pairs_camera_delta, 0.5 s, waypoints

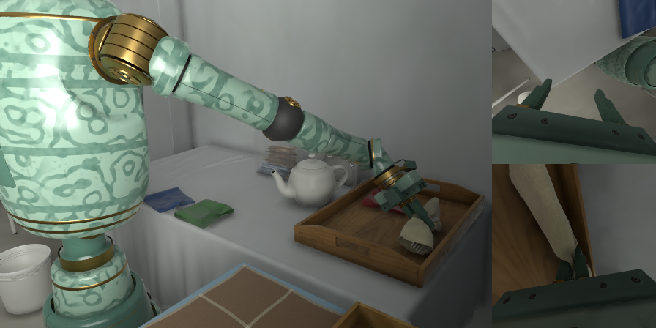R 422 143 926, 54 80 -25, 48 -54 -69, 7. L -478 -94 1349, 6 95 32, 3 32 -95, 81. Base. Camera 495, -5 -95 -31

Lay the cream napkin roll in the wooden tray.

R: position x=-12 y=+9 z=+15 rotation rx=+0.6 ry=-0.2 rz=+0.6 grip=-2 | L: position x=-1 y=+1 z=+0 rotation rx=-0.1 ry=+0.1 rz=-0.2 | base forward=+0 left=-1 turn_left=+0.0
